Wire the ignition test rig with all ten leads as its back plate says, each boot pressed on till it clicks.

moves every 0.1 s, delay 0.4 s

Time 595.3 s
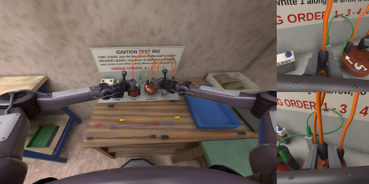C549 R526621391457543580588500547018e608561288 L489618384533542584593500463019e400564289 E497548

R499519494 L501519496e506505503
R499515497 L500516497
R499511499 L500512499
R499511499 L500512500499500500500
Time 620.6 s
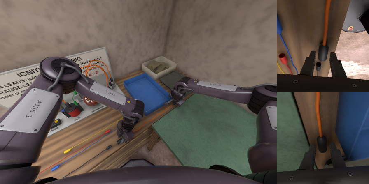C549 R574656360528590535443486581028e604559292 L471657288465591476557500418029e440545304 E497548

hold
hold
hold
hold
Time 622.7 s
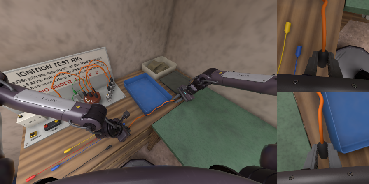C549 R566639353449586505473479594019e615542280 L483638302531588536569505428019e395541287 E497548

R490479502500521515500 L511476534512489492500
R487486505499521516500 L514483541512490491500e513503512
R484492507499521516500 L517489549512490491500
R482494509500521515500 L519494554512489491500
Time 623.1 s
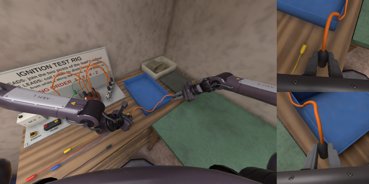C549 R562629354435572523510478597018e624548265 L487626317534575556581507442019e395539286 E497548

R481496509500520515500 L520496554512489491500
R483496508499519514500 L519496549511491493500e531507518
R486496506499516512500 L516496541510492494500
R491497503500510508500 L510497526507495496500
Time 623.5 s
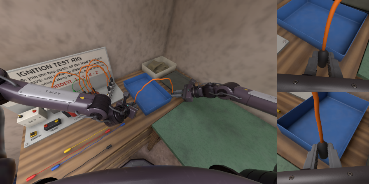C549 R556624357430556544545486588019e626552258 L494619337532559574590505457019e402543292 E497548

R495499500501505504500 L504499511503498498500
L500499503
R498499499
hold
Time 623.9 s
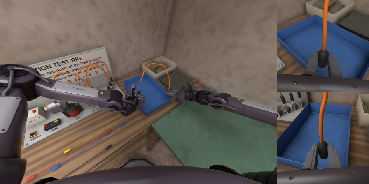C549 R550623360434544561568499573019e626554258 L502618357526544586596501471019e413545298 E497548

hold
hold
hold
B500501503
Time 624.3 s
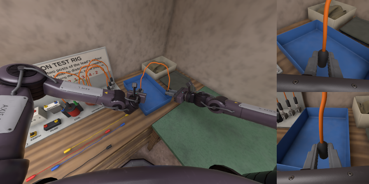C549 R549623361435542564570500571019e626554259 L502618359525542587596500472019e414545299 E497548

B499503513
B498506528
B497508541
L497499499 B496511553
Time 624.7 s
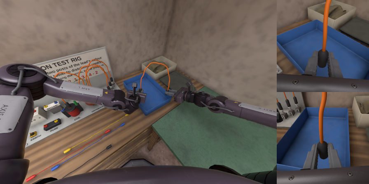C549 R549623361435542563570500572019e626554259 L502618359525542587596501472019e414545299 E497548

B496513562
B495514568
B494514570
B494514571
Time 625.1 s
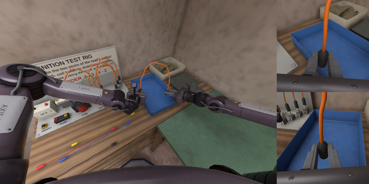C549 R549623360435542563570500572019e626554258 L502618359525543587596501472019e413545298 E497548

B495513569
B496512563
B496511554
B497509544
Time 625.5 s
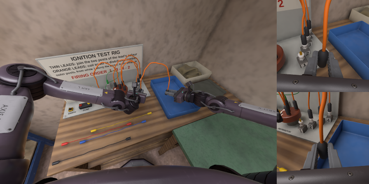C549 R549623360435542563570500572019e626554258 L503618359525542587596500472019e414545298 E497548

B498506531
B499504517
hold
hold
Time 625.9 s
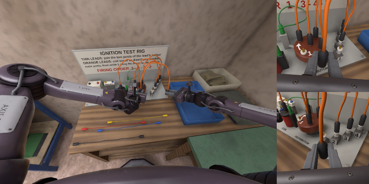C549 R549623361435542563570500572019e627554258 L503618359526542587596500472019e415545299 E497548

hold
hold
hold
hold
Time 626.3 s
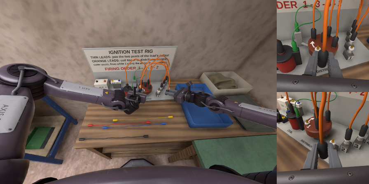C549 R549623361435542563570500572019e626554259 L503618359525542587596500472019e414546299 E497548

hold
hold
hold
R498499508 L498499508
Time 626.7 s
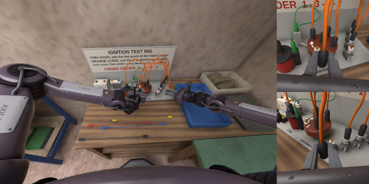C549 R549623361435542563570500572018e626554259 L503618359525542587596500472019e414545299 E497548

R497498520 L497499519
R493500531 L498501532
R489502537 L499502540500499499500
R483502534500500500500 L502504537
R481503525 L505504529
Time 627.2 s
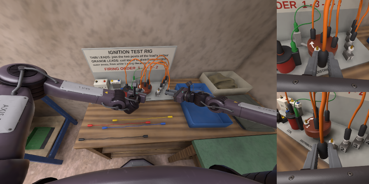C549 R549623364435542563570500572018e625555263 L502618362525542587596501472019e414545299 E497548

R485503514500500500500 L505502519
R491500506 L503500510
R495499501 L501500503
hold
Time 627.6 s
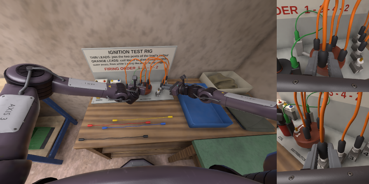C549 R543624378435542563569500572018e618557276 L503620378525543587596500473019e420548300 E497548

R499499499
hold
hold
hold
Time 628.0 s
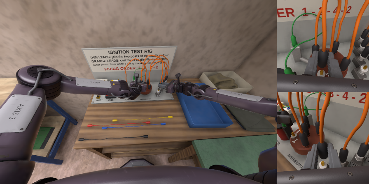C549 R540625382435542563569500572018e616557278 L505620383525542587596500473019e422549301 E497548

R499509495 L499509497
R499518493 L499518496
R499518495 L500517497
R499512498 L500513498
R498511499500500499500e493504509 L499511499500500501500
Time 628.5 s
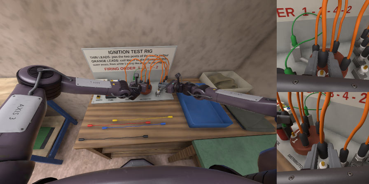C549 R540627381435542563569500572018e616558279 L504622383525542587596500473019e422549301 E497548

R497512499e492504510 L499511501
R498514500499500498500 L499514502499500500500
R497519501497500498500 L499520503497500501500
R496524502496500498500 L499523505
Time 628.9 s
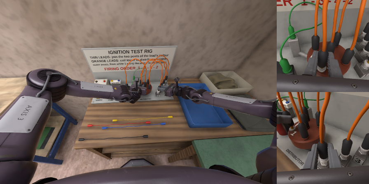C549 R539633380435542563569500572018e614561280 L505629382525542587596500473019e425553302 E497548

R496530502495499497500 L500529506495501502500
R496530502 L500526506
hold
R496527502
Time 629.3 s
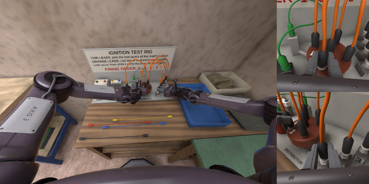C548 R539636384435541564570498572018e613563286 L505632386524542588596500473019e427556306 E497548

hold
R496525501 L500524506495501502500
R498512499496500499500 L499511503497501501500
R500500498498500500500 L498498500498501501500e493488500
